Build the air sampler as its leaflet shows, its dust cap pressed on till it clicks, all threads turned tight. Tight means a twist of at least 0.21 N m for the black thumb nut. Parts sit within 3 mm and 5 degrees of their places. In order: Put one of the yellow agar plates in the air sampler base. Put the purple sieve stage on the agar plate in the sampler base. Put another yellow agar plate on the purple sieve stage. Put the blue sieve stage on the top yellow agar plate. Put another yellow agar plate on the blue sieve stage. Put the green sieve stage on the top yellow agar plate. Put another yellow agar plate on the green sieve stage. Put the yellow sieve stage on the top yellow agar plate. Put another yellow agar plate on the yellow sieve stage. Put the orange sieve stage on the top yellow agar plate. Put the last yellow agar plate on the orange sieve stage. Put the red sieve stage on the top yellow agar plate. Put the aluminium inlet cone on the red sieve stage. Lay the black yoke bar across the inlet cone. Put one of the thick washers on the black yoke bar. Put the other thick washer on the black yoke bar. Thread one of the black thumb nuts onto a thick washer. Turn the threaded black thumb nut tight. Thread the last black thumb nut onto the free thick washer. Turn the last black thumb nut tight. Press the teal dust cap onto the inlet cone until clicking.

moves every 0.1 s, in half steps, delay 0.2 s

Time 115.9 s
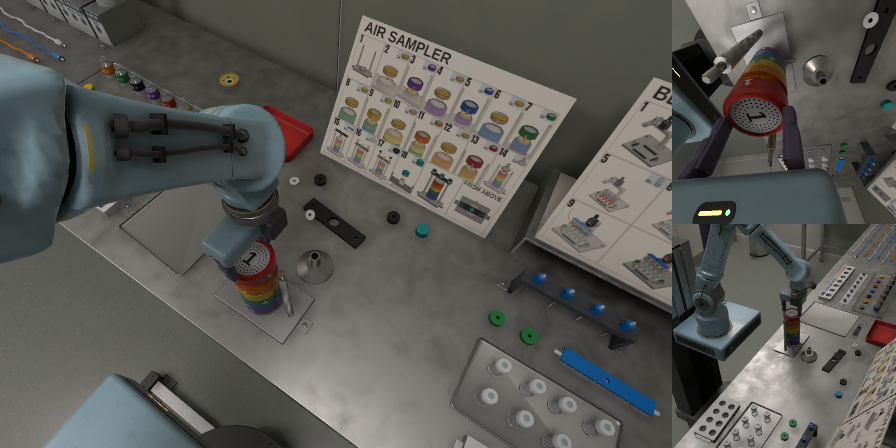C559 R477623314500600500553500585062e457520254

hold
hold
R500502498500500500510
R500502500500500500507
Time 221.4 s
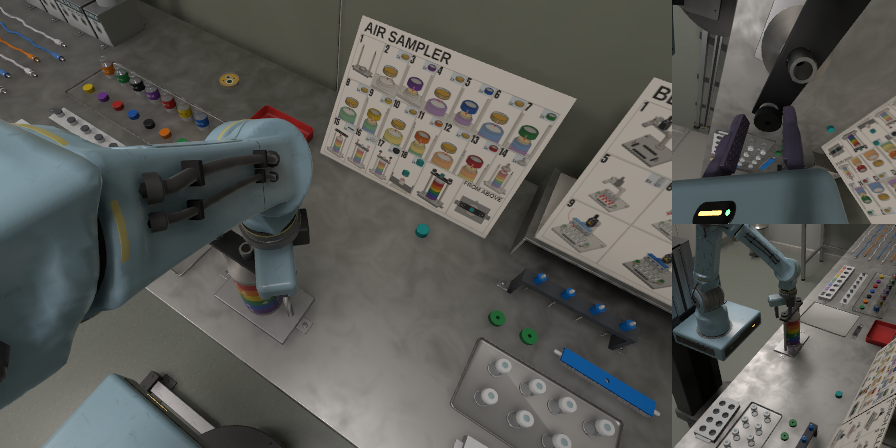C559 R484616304500600500473500596041e466517240

R490500489500396500500
R494500487500398500500
R496500486500398500500
R498500486500400500500
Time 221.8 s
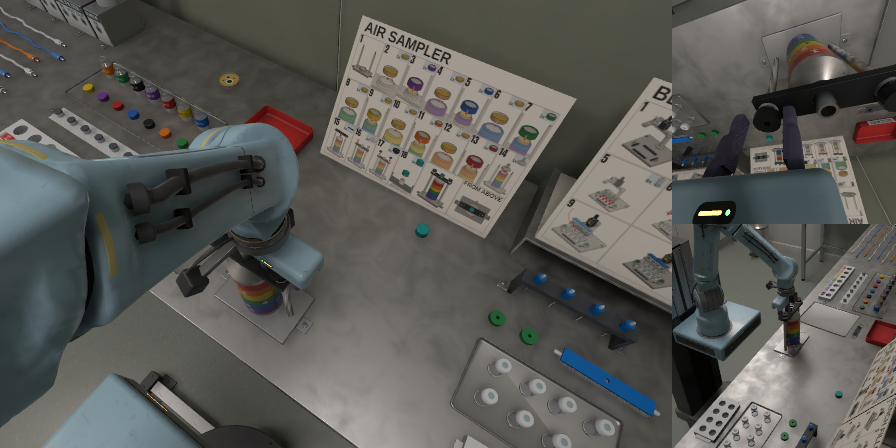C559 R481616302500600500412500548041e466517238

R502500486498402500500e512500484
R504500485500400500500e516502483
R508500487500398500500e516502483
R510500488500398500500e520504485
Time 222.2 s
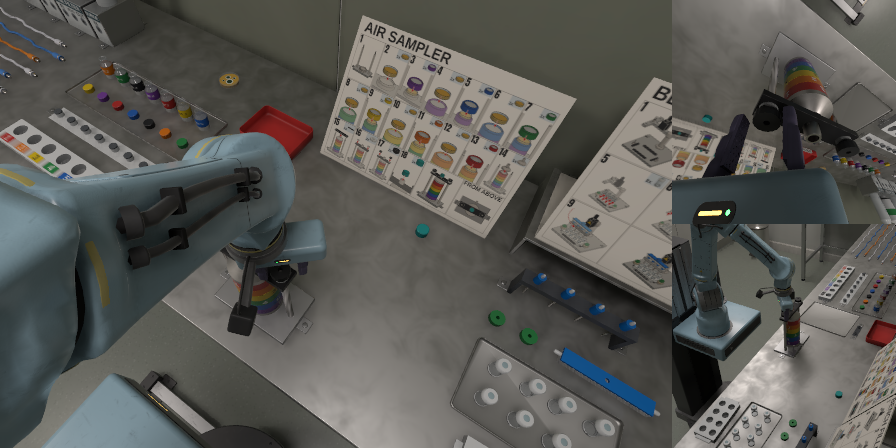C559 R481616299500600500401500483041e467516234

R511500490500396500500e528506483
R513502492500392500500
R515502495500392500500
R516500499500388500500
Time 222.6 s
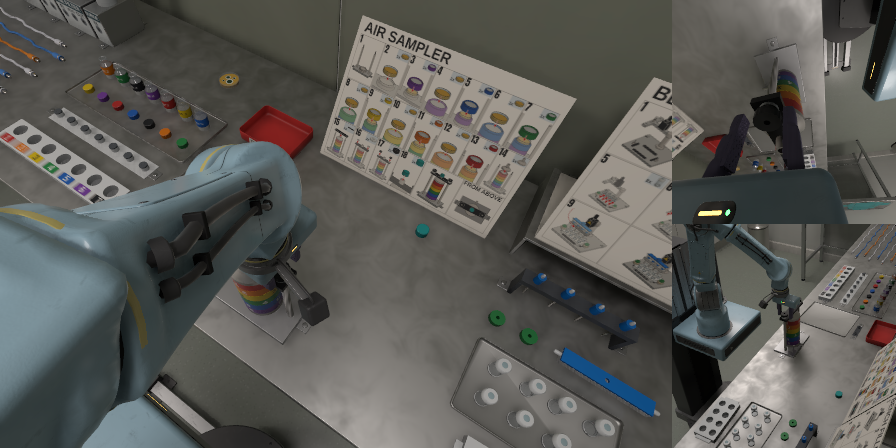C559 R483616296500600500452500413041e472517231

R515500506500386500500
R512500510500396500483
R507500507500438500500
R502500502500480500500
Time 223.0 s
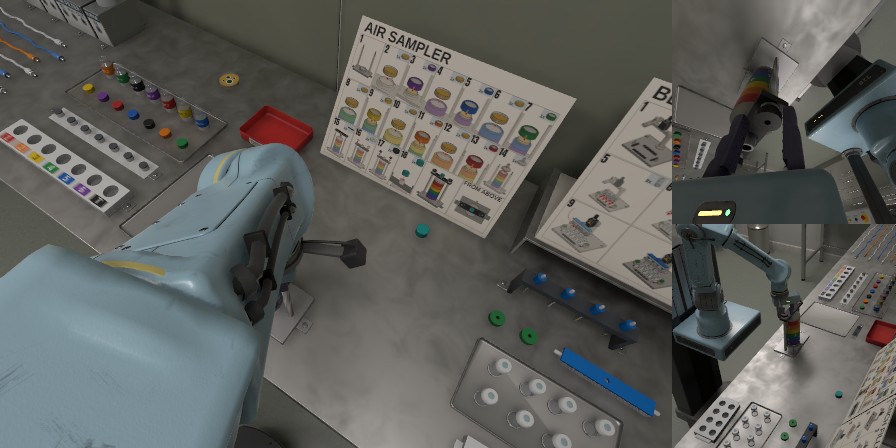C559 R486616296500600500533500406041e483521227

hold
hold
hold
R498500500500512500496
R493500497500554500500
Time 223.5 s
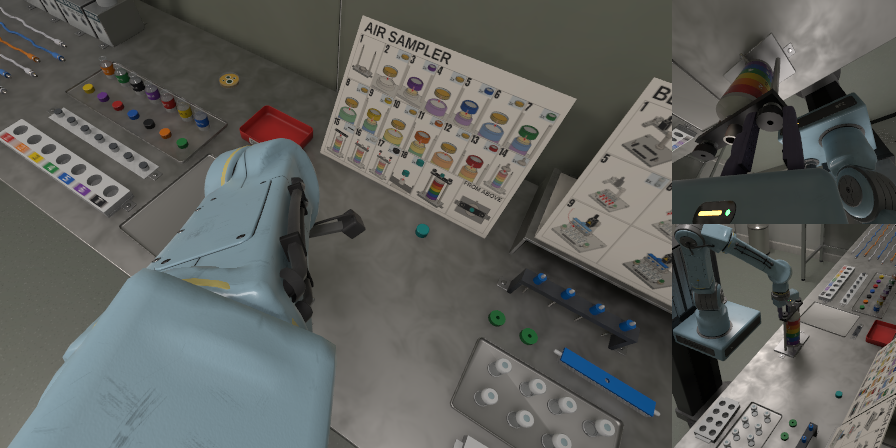C559 R487616297500600500558500419028e488523227

R487502496500596500500e453480512
R486500498500614500500
R486500500500614500500
R486500504500612500500
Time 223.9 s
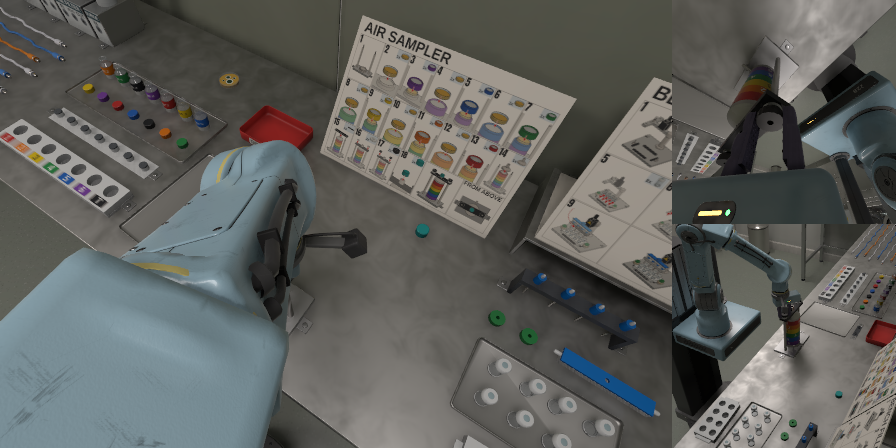C559 R486616296500600500523500403027e482520228

R489500506500608500500
R489500508500604500500
R491500509500602500500
R493500509500602500500
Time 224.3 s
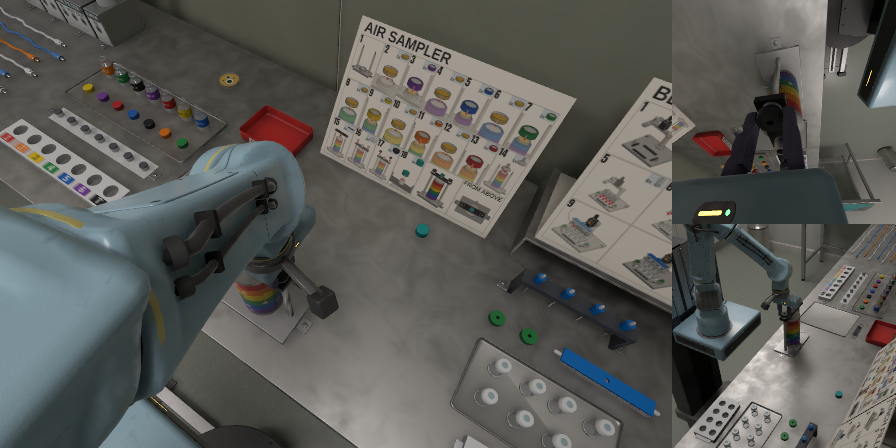C559 R483616297500600500450500413027e472517232

R496500511500602500500
R498500511500600500500
R500500510500600500500
R502500510500602500500
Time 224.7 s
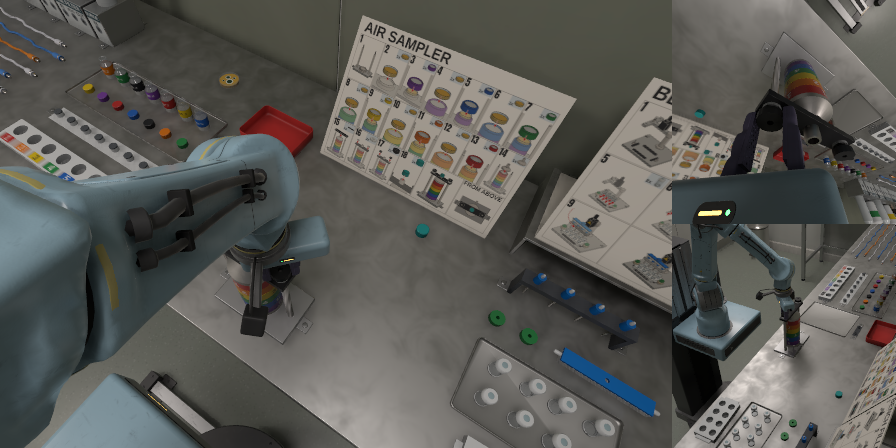C559 R482617299500600500401500484027e467516235

R504500510500604500500e502502510
R506500509500602500500
R507500507500604502500
R509500507500604502500
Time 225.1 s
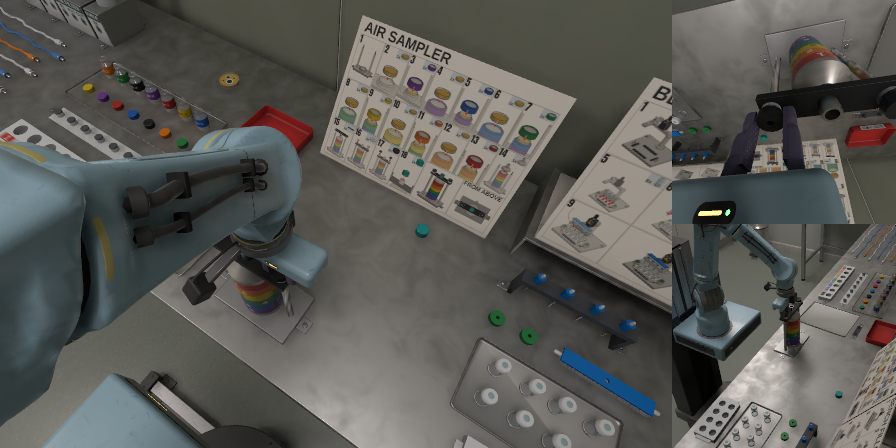C559 R483617302500600500418500557027e466517238

R511498504500608500500
R512498502500608500500
R510498500502594500500
R506498499502554500500
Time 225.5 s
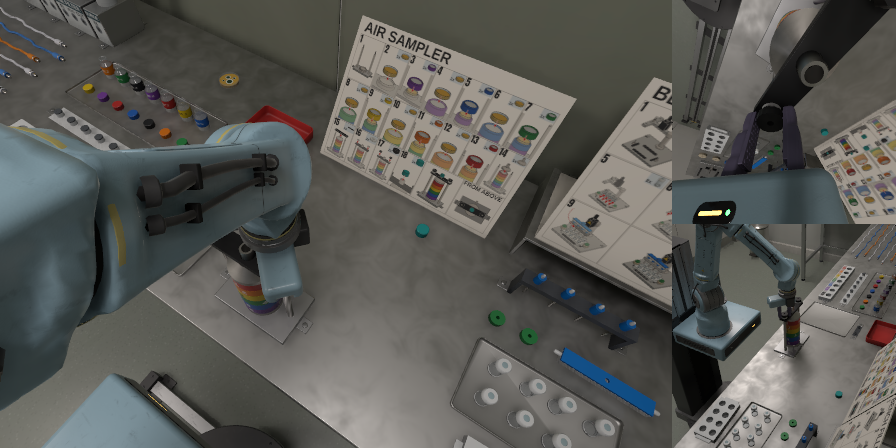C559 R485617303500600500484500599027e465517240

hold
hold
hold
hold
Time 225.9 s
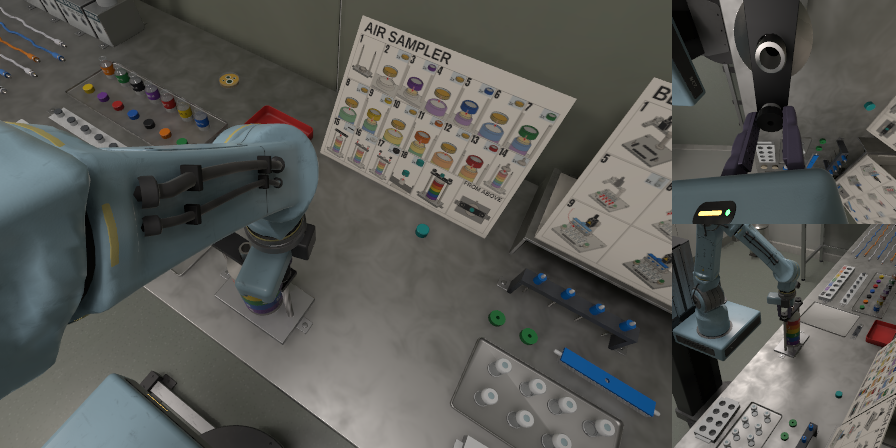C559 R486617303500600500527500596027e464517241

hold
R498498500
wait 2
R504498497500546500500
R507498495500590502500
R509498492500606502500
R509498491500606500500
R506498489500608500500
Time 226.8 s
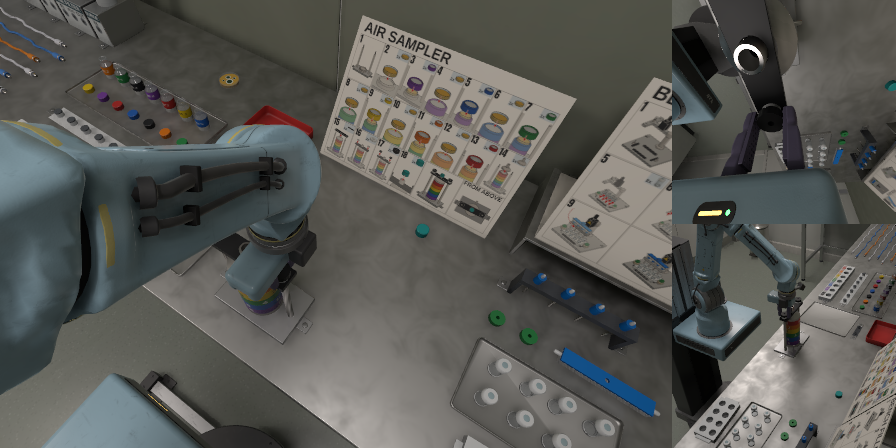C559 R487617302500600500558500582027e463517241

R504498487500602500490
R500498490500576500500
R499498494500534500500
R499498496500524502500
